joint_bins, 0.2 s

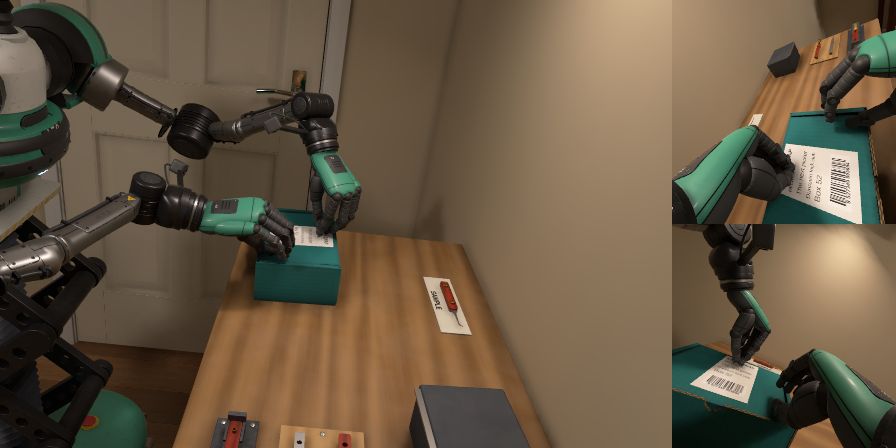R joints 67 55 -83 131 -11 -69 101, 523 -84 93, 61 23 -76, 79 -10 60, 15, tips 15 33 124, 21 63 126, 4 63 125, -12 63 121, -28 66 109. L joints 65 13 -39 77 53 -83 -8, 597 9 90, -8 -1 -100, -66 75 5, 0, tips 14 -41 122, 22 -49 125, 4 -48 124, -13 -51 122, -28 -53 110. Torso joints 230. Base. Camera 566 -893 532, 5 90 -43, 99 0 12

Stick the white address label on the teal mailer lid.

128 128 128 128 128 128 128 85 127 127 128 128 128 128 128 128 128 128 128 128 128 128 128 131 118 124 121 123 131 133 0 128 128 128 128 128 128 128 128 128 128 128 128 128 128 128 128 128 128 128
